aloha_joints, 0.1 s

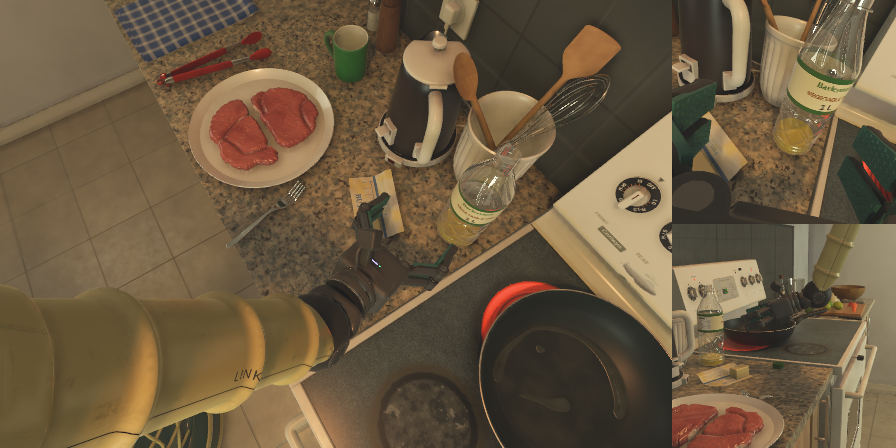R joints 158 27 -46 123 -29 48 11, 593 -749 146, 82 -45 -36, -48 -88 -2, 112. Torso joints 619. Camera 367 -698 664, 37 12 -92, 23 -97 -3
[2.756, 0.472, -0.805, 2.152, -0.506, 0.844, 0.198, 1.00, 0.619]

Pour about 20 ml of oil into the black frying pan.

[2.746, 0.469, -0.831, 2.157, -0.496, 0.902, 0.193, 1.00, 0.618]
